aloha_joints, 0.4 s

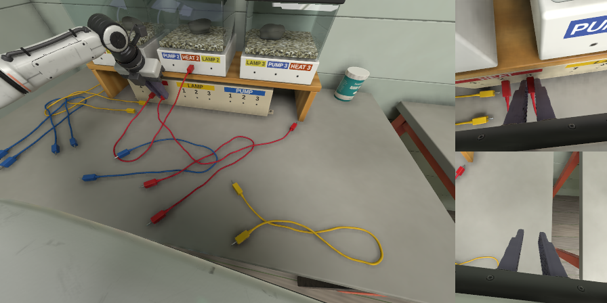R joints 101 79 -64 117 95 -104 38, 417 -380 215, 37 0 -93, 0 -100 0, 29. L joints 82 62 -76 85 73 -72 28, 617 422 61, 46 4 -89, 9 -100 0, 13. Torso joints 386. Base. Head 16 51. Camera 145 22 413, 60 18 -78, 28 -96 0
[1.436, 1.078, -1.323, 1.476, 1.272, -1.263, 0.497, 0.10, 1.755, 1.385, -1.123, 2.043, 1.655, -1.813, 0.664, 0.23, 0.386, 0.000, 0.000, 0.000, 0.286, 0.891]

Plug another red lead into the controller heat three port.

[1.439, 1.078, -1.325, 1.482, 1.272, -1.280, 0.500, 0.21, 1.755, 1.385, -1.123, 2.044, 1.654, -1.812, 0.664, 0.23, 0.386, 0.000, 0.000, 0.001, 0.285, 0.890]
